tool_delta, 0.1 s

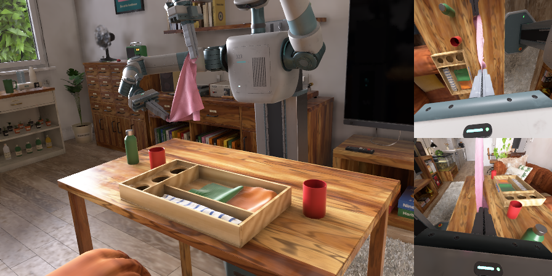R -188 299 1377, 68 40 -61, -71 15 -69, 2. L -48 60 1260, 16 98 -13, 64 0 77, 2. Base. Camera 460, -2 28 96, 100 6 0

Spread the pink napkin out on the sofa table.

R500500500500501500536 L500500500500500500498 B500500500
